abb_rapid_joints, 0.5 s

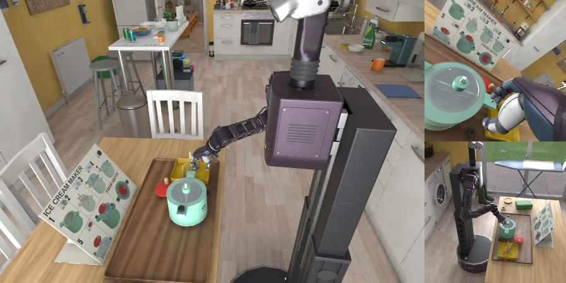R joints -6 46 -29 127 3 -74 61, 370 -215 206, 1 0 -100, 97 -22 1, 37, tips 12 15 104, 20 64 105, 5 64 105, -8 34 55, -18 33 50. Torso joints 853. Base. Camera 164 676 956, 14 -82 -56, -99 -16 -2
MoveAbsJ [-5.7,46.1,-28.8,126.8,3.3,-74.1,60.9], vmax, fine, tool0;
g_MoveTo 36.5;
Set_thumb [12.2,14.7,103.9];
Set_index [20.1,63.8,105.0];
Set_middle [5.3,63.9,105.0];
Set_ring [-8.2,34.1,55.3];
Set_little [-17.6,32.5,50.1];
Set_torso [853.2];
Set_base [0.0,0.0,0.0];

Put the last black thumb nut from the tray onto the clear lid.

MoveAbsJ [-11.4,43.1,-26.3,112.6,-3.8,-63.7,69.6], vmax, fine, tool0;
g_MoveTo 36.9;
Set_thumb [11.7,14.8,103.9];
Set_index [20.1,64.6,105.1];
Set_middle [5.2,64.4,105.0];
Set_ring [-8.2,34.4,55.3];
Set_little [-17.4,32.5,50.1];
